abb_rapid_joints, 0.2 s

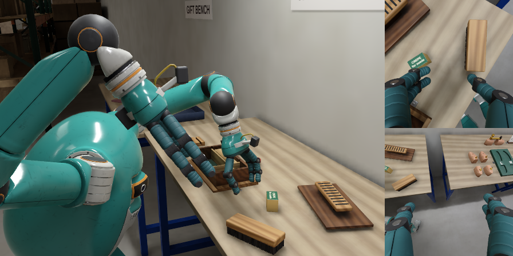R joints 104 134 -32 98 -60 98 -95, 351 -492 360, 57 1 -82, 22 -97 14, 126, tips 0 -75 146, 12 74 147, -12 74 147. L joints 134 41 -78 103 -85 80 -39, 475 -70 111, 26 -17 -95, -65 -75 -4, 70, tips 0 44 145, 12 -43 147, -12 -43 146. Torso joints 367. Base. Camera 385 -1052 594, -5 95 -31, 100 4 -4
T_ROB_R: MoveAbsJ [104.4,134.0,-32.4,98.0,-59.9,98.1,-95.2], vmax, fine, tool0;
T_ROB_R: g_MoveTo 126.1;
T_ROB_R: Set_thumb [0.0,-74.9,145.6];
T_ROB_R: Set_index [11.5,73.6,146.7];
T_ROB_R: Set_middle [-11.5,73.6,146.7];
T_ROB_L: MoveAbsJ [134.3,41.4,-77.7,102.8,-85.4,79.8,-38.9], vmax, fine, tool0;
T_ROB_L: g_MoveTo 70.4;
T_ROB_L: Set_thumb [0.0,44.4,145.5];
T_ROB_L: Set_index [11.5,-43.1,146.7];
T_ROB_L: Set_middle [-11.5,-43.0,146.4];
Set_torso [367.3];
Set_base [0.0,0.0,0.0];

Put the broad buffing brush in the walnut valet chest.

T_ROB_R: MoveAbsJ [104.5,134.1,-32.5,98.1,-59.8,98.2,-95.2], vmax, fine, tool0;
T_ROB_L: MoveAbsJ [134.4,41.4,-77.6,103.0,-85.4,79.8,-38.7], vmax, fine, tool0;
T_ROB_L: g_MoveTo 71.0;
T_ROB_L: Set_thumb [0.0,44.7,145.5];
T_ROB_L: Set_index [11.5,-43.3,146.7];
T_ROB_L: Set_middle [-11.5,-43.3,146.4];
Set_base [3.9,-29.6,0.0];
